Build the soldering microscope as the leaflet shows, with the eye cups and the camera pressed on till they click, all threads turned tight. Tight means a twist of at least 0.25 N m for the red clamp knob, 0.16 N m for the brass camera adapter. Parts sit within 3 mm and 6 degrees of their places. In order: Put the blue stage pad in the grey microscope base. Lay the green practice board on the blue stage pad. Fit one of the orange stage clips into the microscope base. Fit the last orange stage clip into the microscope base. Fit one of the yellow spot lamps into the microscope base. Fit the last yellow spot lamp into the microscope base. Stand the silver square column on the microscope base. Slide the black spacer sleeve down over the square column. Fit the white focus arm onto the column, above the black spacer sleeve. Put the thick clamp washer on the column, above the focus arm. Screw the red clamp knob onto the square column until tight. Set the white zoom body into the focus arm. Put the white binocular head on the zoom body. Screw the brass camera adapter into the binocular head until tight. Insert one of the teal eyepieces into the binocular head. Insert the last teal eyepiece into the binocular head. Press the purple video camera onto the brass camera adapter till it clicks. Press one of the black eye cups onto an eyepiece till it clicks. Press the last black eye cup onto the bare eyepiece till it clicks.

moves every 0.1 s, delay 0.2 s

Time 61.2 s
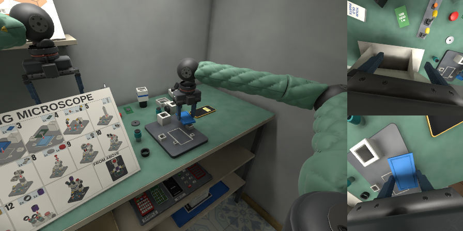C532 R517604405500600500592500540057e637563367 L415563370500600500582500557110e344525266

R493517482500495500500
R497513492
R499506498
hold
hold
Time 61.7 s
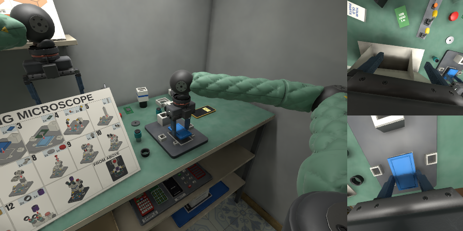C532 R511610392500600500582500557057e635564368 L415564370500600500582500557110e344525266

hold
R500499498
R501501497
R501502496499500500500
R501503497
R500503498
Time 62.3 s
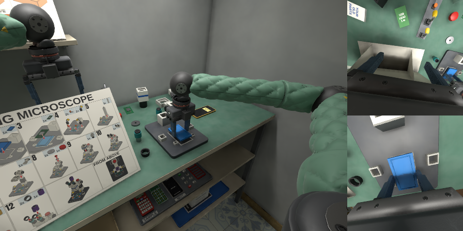C532 R511612391500600500582500557057e635564368 L415564370500600500582500557110e344525266

R500503498
R500503498
R500503499
R500502499
hold
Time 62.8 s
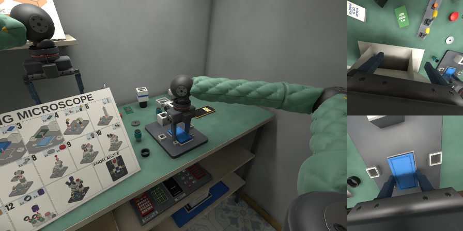C532 R512615391500600499582501557057e636565368 L415564370500600500582500557110e344525266

hold
R499499499
hold
R500498499
hold
hold
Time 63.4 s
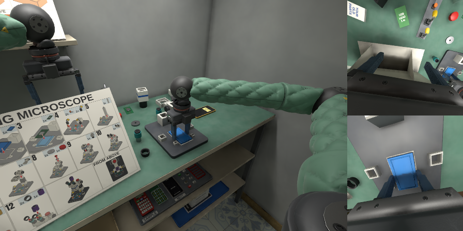C532 R512616391500600499583501556057e636565368 L415564370500600500582500557110e344525266

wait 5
R500498499500500500511
hold
hold
hold
R500497498
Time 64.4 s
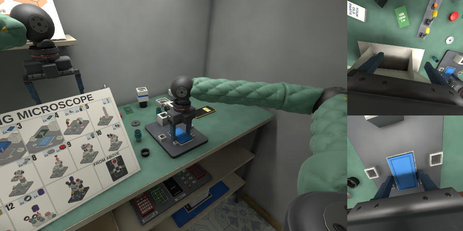C532 R512616391500600499582501557068e636565368 L415564370500600500582500557110e344525266

R499489499
R497481501
R493473505501498499500
R488469509501495499472
R480472516500491500500
R473480523500486500500
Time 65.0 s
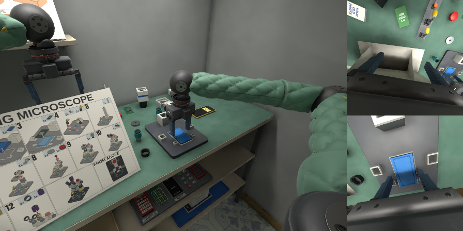C532 R511609392500600499582500557068e634564369 L415564370500600500582500557110e344525266

R466487530500480500500e459500526
R460493535500475500500e455500527
R456499538501472500500
R453504540501470501500
R451507542501469501500
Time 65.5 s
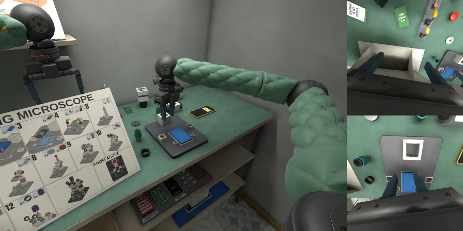C532 R496600406501600499561501579040e617563380 L415564370500600500582500557110e344525266

R452508541501470500500e445504521
R452508542501469500500
R452507542501469500500
R452508541501469501500
R452509541502470501500e439505511
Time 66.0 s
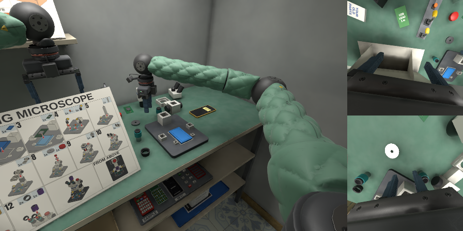C532 R471603428501600499511501599040e590564391 L415563370500600500582500557110e344524266

R455508540502473500500e439501508
R458508537501476500500e438501506
R466510530501483500500
R475511522501491501500
R486511512
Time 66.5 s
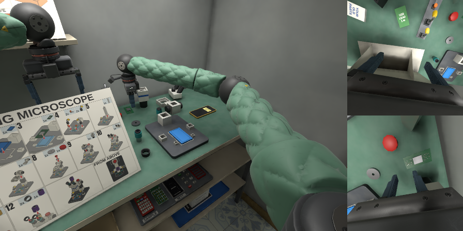C532 R447609449501600499461501592040e561565396 L415563370500600500582500557110e345525266

R495510505
R500506501501500500500
R500501499
hold
hold
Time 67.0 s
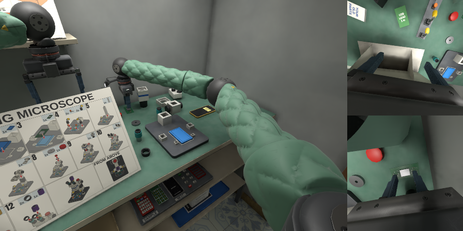C532 R440614456500600499453501588040e552567396 L416563369500600500582500557110e345524266

R500505498501500500500
R500511498501501500500
R501512499
R500508499
R500504499
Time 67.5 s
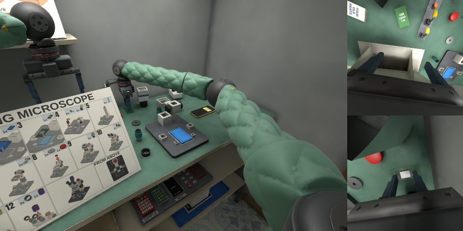C532 R440617456500600500453500588040e553568396 L415563369500600500582500557110e345524266

hold
hold
R500498498500500500482
hold
R500498499
hold
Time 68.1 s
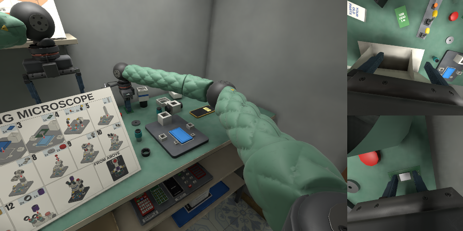C532 R440620456500600500454500589040e553570396 L415563369500600500582500557110e345524266

hold
R500498498501500500494
hold
hold
hold
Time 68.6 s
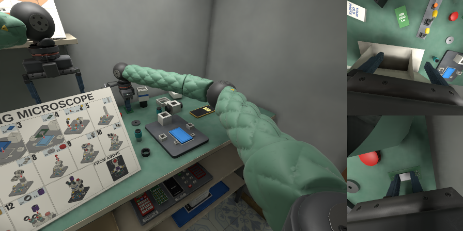C532 R440620456500600501454499589027e553570396 L415563369500600500582500557110e345524266

R501490498
R503481496e495494500
R510474490e505492500
R518472483500499500500e514493500
R527474474499499500500e526494499
